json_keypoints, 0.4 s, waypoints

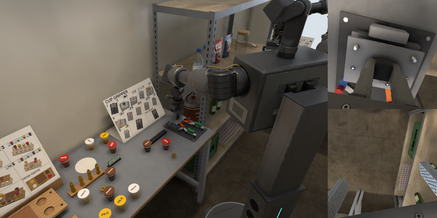R 399 -301 477, 0 0 -100, 63 78 0, 110. L 599 218 64, 0 0 -100, 51 -86 0, 23. Base. Camera -588 713 983, 79 -27 -55, -33 -95 -1
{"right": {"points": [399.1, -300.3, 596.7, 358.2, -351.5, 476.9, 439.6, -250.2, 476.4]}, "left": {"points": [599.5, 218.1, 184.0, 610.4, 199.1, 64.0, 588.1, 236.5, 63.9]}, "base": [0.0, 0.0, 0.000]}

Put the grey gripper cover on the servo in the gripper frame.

{"right": {"points": [399.0, -300.5, 596.6, 358.2, -351.7, 476.9, 439.6, -250.3, 476.4]}, "left": {"points": [599.5, 218.0, 179.8, 608.0, 203.3, 59.8, 590.8, 232.1, 59.8]}}
